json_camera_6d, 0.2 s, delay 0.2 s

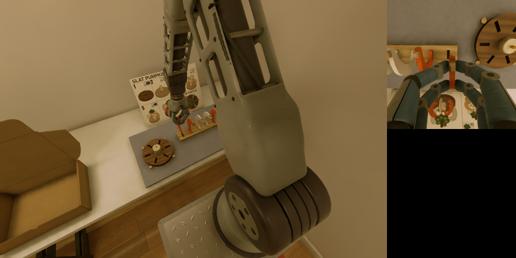R -72 -49 778, 0 63 78, -86 40 -32, 2, tips 19 -8 145, 18 10 146, -18 10 146, -18 -8 146. Base. Head -27 51. Camera 746, 0 -63 -78
{"arm": {"position": [-0.072, -0.049, 0.778], "rotation": [0.511, 0.669, -0.540, -0.860, 0.396, -0.322], "gripper": 0.002, "thumb": [0.019, -0.008, 0.145], "index": [0.018, 0.010, 0.146], "middle": [-0.018, 0.010, 0.146], "ring": [-0.018, -0.008, 0.146]}, "base": [0.000, 0.000, 0.000], "head": [-0.471, 0.890]}

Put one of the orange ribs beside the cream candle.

{"arm": {"position": [-0.172, -0.036, 0.747], "rotation": [0.733, 0.527, -0.431, -0.681, 0.567, -0.464], "gripper": 0.000, "thumb": [0.019, 0.023, 0.125], "index": [0.018, -0.034, 0.112], "middle": [-0.018, -0.034, 0.111], "ring": [-0.018, 0.034, 0.112]}, "base": [0.000, 0.000, 0.000], "head": [-0.470, 0.890]}
